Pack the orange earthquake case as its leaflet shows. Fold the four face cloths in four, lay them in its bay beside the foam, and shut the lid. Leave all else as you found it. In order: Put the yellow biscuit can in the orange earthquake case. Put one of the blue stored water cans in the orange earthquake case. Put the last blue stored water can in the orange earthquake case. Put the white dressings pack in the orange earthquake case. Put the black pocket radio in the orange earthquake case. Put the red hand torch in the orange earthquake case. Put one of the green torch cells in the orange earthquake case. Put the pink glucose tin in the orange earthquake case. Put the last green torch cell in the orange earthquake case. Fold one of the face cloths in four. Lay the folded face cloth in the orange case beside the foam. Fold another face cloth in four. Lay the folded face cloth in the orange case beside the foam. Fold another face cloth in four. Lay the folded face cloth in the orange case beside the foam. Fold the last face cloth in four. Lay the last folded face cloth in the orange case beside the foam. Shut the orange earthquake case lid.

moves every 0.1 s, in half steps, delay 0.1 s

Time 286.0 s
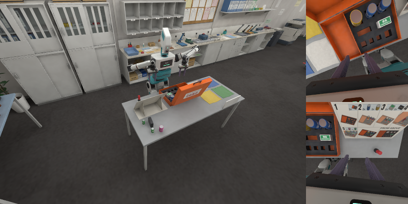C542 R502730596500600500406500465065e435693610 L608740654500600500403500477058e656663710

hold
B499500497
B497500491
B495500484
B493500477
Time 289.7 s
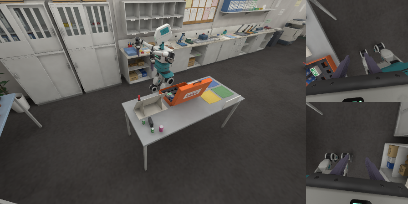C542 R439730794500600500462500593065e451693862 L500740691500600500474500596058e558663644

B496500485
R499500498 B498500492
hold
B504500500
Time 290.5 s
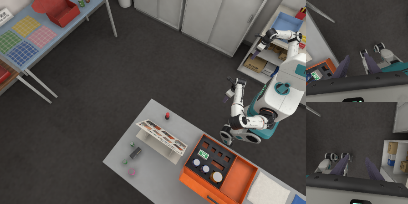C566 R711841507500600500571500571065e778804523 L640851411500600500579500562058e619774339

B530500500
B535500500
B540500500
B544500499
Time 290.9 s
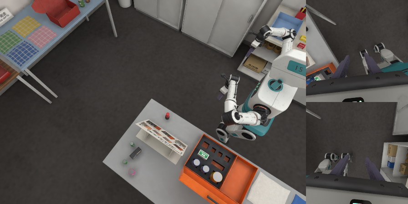C566 R701841515500600500571500571065e767804530 L629851418500600500579500562058e609774347

B548500499
L500500500 B551500500
B555500500
B559500500
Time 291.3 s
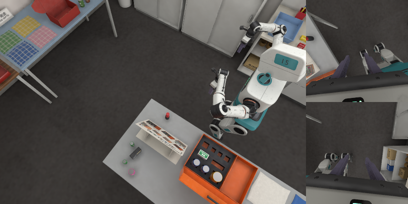C566 R684841527500600500571500571065e751804543 L613851431500600500579500562058e592774359

B562500500
B565500500
B567500500
B569500500
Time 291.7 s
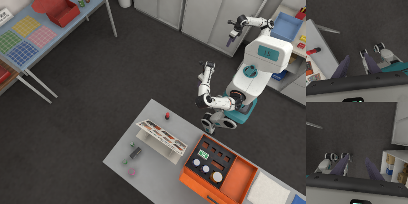C566 R662841543500600500571500571065e729804559 L591851447500600500579500562058e570774375

B570500500
B572500500
B573500500
B573500499
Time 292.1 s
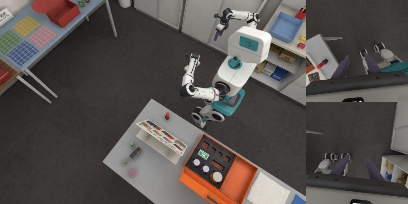C566 R637841562500600500571500571065e704804577 L566851466500600500579500562058e545774394

B573500499
B574500500
B573500500
B572500500
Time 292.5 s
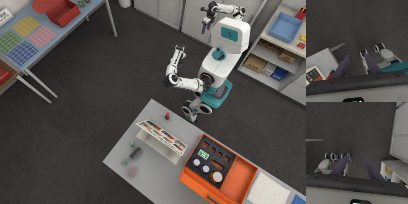C566 R612841581500600500571500571065e678804597 L540851485500600500579500562058e519774413

B570500500
B569500500
B567500500
B564500500
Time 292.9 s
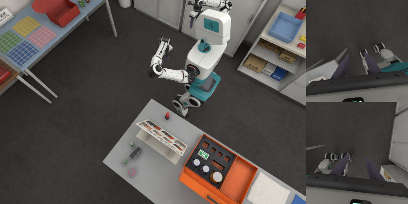C566 R586841600500600500571500571065e653804615 L515851504500600500579500562058e494774432

B561500500
B558500499
B555500499
B551500500
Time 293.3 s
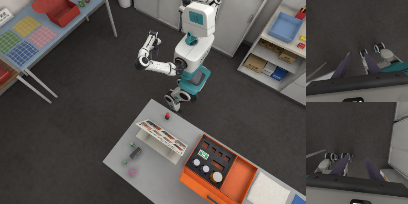C566 R565841616500600500571500571065e631804632 L493851520500600500579500562058e472774448

B547500500
B543500500
B539500500
B535500500
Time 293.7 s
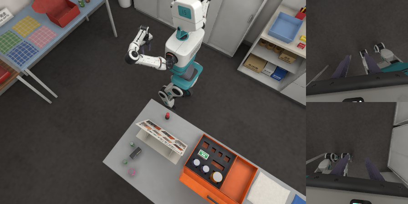C566 R548841629500600500571500571065e615804644 L476851533500600500579500562058e455774461

B530500500
B524500500
B519500500
B514500500
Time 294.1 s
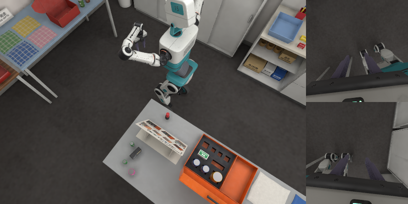C566 R537841637500600500571500571065e604804652 L465851541500600500579500562058e444774469

B509500500
hold
B503500503
B506500509
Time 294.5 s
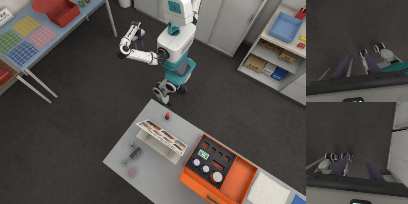C566 R533841639500600500571500571065e600804655 L462851544500600500579500562058e441774472

B511500516
B515500522
R498500500 B520501528
R498500500 B524501535
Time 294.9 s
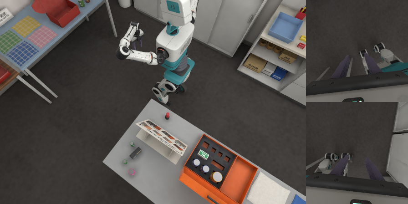C566 R525841641500600500568500574065e591804659 L458851542500600500576500565058e440774469

L498502498 B528501541
B532501547
B536502552
R498500500 B540502558
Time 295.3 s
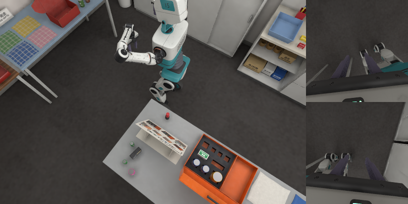C566 R501841643500600500558500581065e564804670 L447851537500600500568500574058e438775462

R498500500500498500500 L498500500 B543502562
R498500500 B545503567
B547503570
B550503574
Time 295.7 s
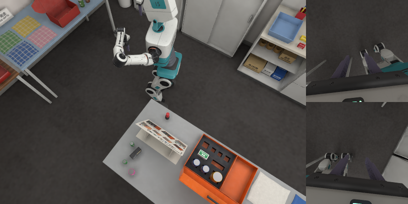C566 R464841642500600500541500591065e521804680 L430851527500600500552500585058e436775452

B552504577
B554504579
B555504581
L500500498 B556504583
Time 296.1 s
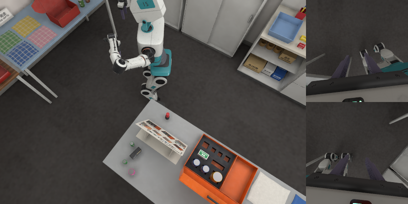C566 R420841630500600500519500598065e466804680 L414851510500600500531500595058e437775439

B557505584
B557505584
B557504583
B556504582
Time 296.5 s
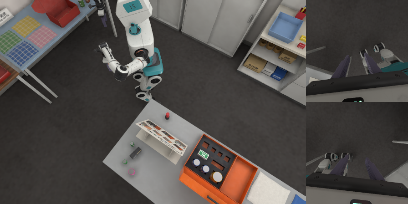C566 R376841605500600500493500600065e408804666 L401851488500600500506500600058e441775425

B555504581
B554504580
B552504577
B550503574
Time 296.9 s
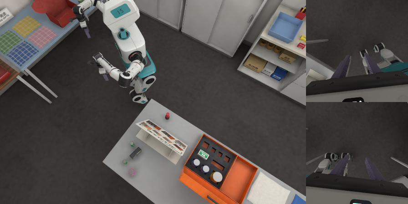C566 R340841572500600500469500595065e357804638 L393851464500600500481500598058e448775413

B548503571
B546503567
B543503562
B539502558
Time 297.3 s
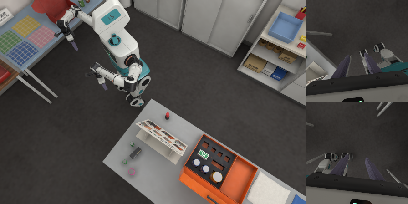C566 R317841535500600500449500586065e319804604 L392851442500600500460500592058e457775404

B535501553
L500500502 B532501547
B529501541
B524501535
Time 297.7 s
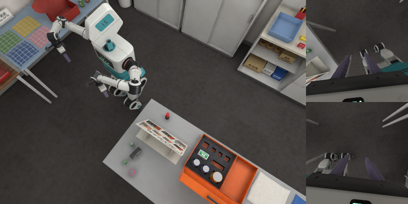C566 R305841506500600500435500576065e295804573 L395851426500600500446500584058e464775399

B520501529
B515500523
R500500502 B511500517
R499500504 B506500510
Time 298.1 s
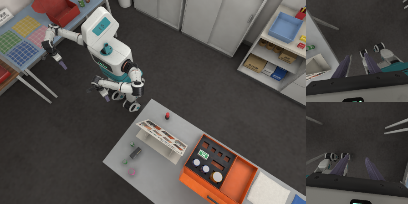C566 R300841488500600500428500570065e285804554 L397851417500600500438500579058e469775396

R501500504500502500500 L500498502 B503500503
B506500500
B514500500
B524500500
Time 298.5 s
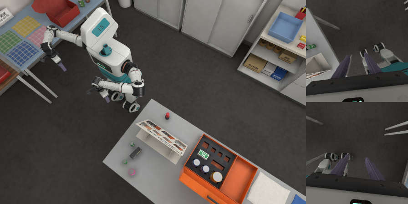C566 R300841485500600500428500569065e282804551 L397851415500600500437500577058e469775395

B533500500
R498500498 L498502498 B541500500
B548500501
B554500501
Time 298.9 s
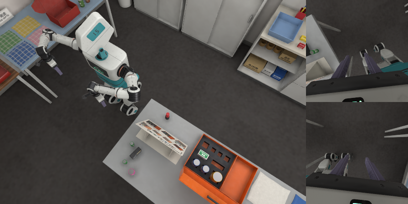C566 R292841474500600500428500569065e275804540 L389851404500600500437500577058e461774384

B559500500
B563500500
B566500500
B568500501
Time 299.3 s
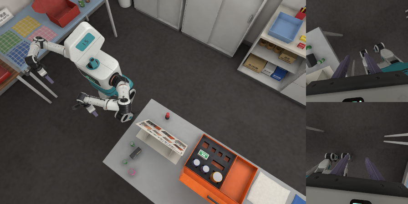C566 R277841452500600500428500569065e260804519 L374851383500600500437500577058e447775364

B568500501
B568500501
B566500500
B563500500
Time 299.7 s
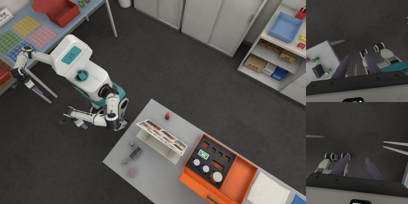C566 R259841428500600500428500569065e242804494 L357851358500600500436500577058e430775339

B559500500
B554500500
B548500501
B541500501
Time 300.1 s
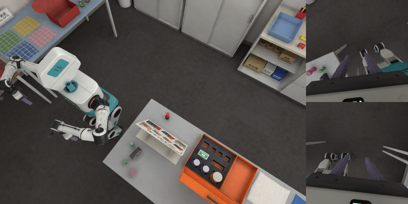C566 R244841406500600500428500569065e227804472 L342851337500600500436500577058e414775318

B534500500
B525500500
B516500500
B507500500
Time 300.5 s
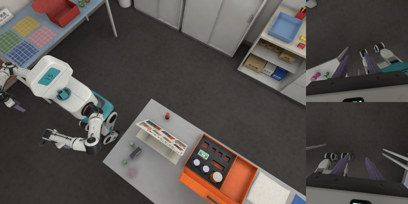C566 R235841393500600500427500569065e218804459 L333851324500600500436500577058e406775305

B502500502
B501500508
B503500515
B505500522
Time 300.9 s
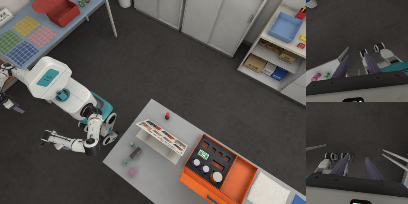C566 R234841391500600500427500568065e216804457 L333851323500600500436500577058e405775304

B506500529
R500500498 B507500535
L502500500 B508500541
B509501547
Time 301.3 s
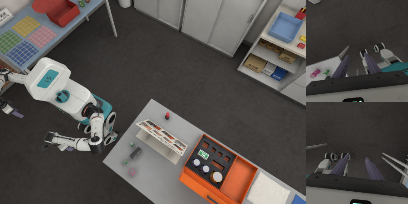C566 R235841379500600500421500562065e212804443 L339851320500600500429500571058e413775308

B510501553
B511501558
R500500498500498500500 B512500562
B513500567
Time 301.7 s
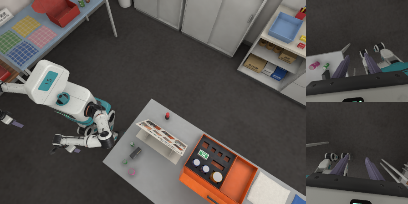C566 R240841358500600500413500548065e206804417 L352851316500600500419500559058e427775316

B514501571
B514501574
B515501577
L502500500 B515501580
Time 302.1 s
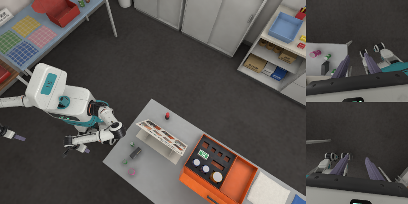C566 R251841331500600500404500528065e206804382 L370851314500600500408500540058e443775330

B515501581
B516502582
B516502583
B516501584
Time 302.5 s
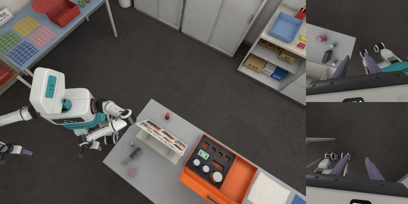C566 R271841304500600500400500503065e214804342 L390851316500600500401500516058e457775350

B516501584
B516501582
L500500500 B515501580
B515501579
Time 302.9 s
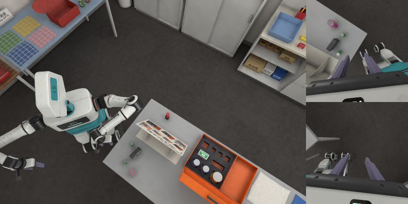C566 R298841281500600500402500478065e233804304 L410851324500600500400500491058e466775374

B515501576
B514501573
B513501569
B512501565
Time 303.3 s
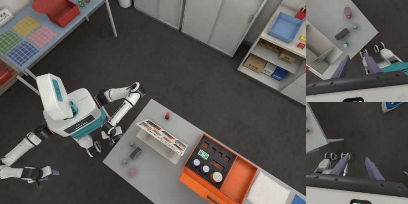C566 R326841268500600500410500456065e258804275 L425851335500600500405500468058e469775397

B511501561
B511500556
B510500550
R498500500 B509500544
